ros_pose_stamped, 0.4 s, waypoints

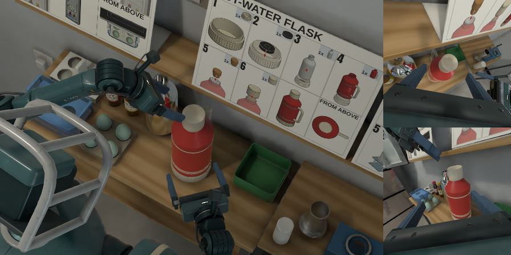R 426 -113 247, 69 70 -18, 71 -70 2, 110. L 530 13 333, 44 -51 -74, -59 -78 19, 95. Base. Camera -223 -440 1665, 46 24 -85, 50 -87 3
right_pose: {position: {x: 0.4263, y: -0.1125, z: 0.2469}, orientation: {x: -0.706, y: -0.303, z: -0.593, w: 0.241}}
right_gripper: {position: 0.1100}
left_pose: {position: {x: 0.5302, y: 0.0126, z: 0.3335}, orientation: {x: 0.893, y: -0.265, z: 0.307, w: 0.195}}
left_gripper: {position: 0.0950}
base: {forward: 0.0000, left: 0.0000, turn_left: 0.000}

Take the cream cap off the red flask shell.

right_pose: {position: {x: 0.4262, y: -0.1119, z: 0.2458}, orientation: {x: -0.708, y: -0.303, z: -0.591, w: 0.241}}
left_pose: {position: {x: 0.5446, y: -0.0163, z: 0.3009}, orientation: {x: 0.902, y: -0.287, z: 0.308, w: 0.098}}
